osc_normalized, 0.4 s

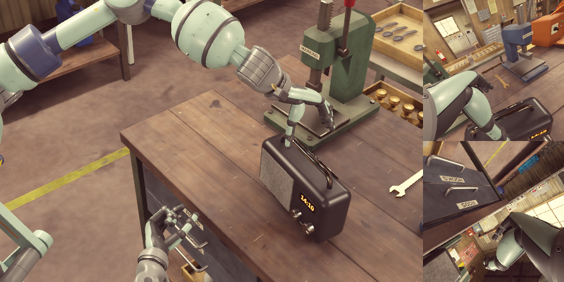R 484 250 885, 43 87 24, -81 49 -33, 26, tips 15 19 125, 15 75 125, 6 43 74, -10 40 66. L 721 409 1065, 23 -11 -97, -65 -75 -7, 96, tips 15 12 123, 21 -104 125, 4 -106 126, -13 -107 122. Camera 806 -470 1775, -26 72 -65, 94 34 0

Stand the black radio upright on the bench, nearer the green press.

[0.000, 0.000, 0.000, 0.000, 0.000, 0.000, 0.46, 0.000, 0.000, 0.000, 0.000, 0.000, 0.000, 0.000, 0.000, 0.000, 0.000, 0.000, 0.000, -0.004, 0.000, -0.003, 0.000, 0.000, 0.000, -1.00, 0.000, 0.000, 0.000, 0.000, 0.000, 0.000, 0.000, 0.000, 0.000, 0.000, 0.000, 0.000]
